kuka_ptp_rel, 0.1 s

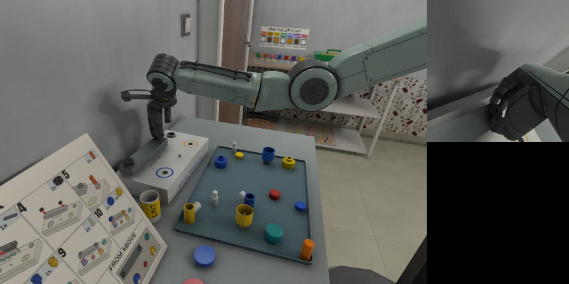R joints 2 55 42 -33 -80 64, 843 -133 903, 0 0 -100, 41 -91 0, 20, tips 14 36 148, 31 74 149, 9 76 150, -13 49 70. Torso joints 620. Base. Camera 581 572 1291, 10 -87 -49, -99 -13 4

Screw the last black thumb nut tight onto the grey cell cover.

GRIP(27.9)
SET_thumb({thumb_x 1.1, thumb_y -3.8, thumb_z 0.0})
SET_index({index_x 0.2, index_y 4.3, index_z 0.0})
SET_middle({middle_x 0.0, middle_y 4.2, middle_z 0.0})
SET_ring({ring_x 0.0, ring_y -0.4, ring_z 1.8})
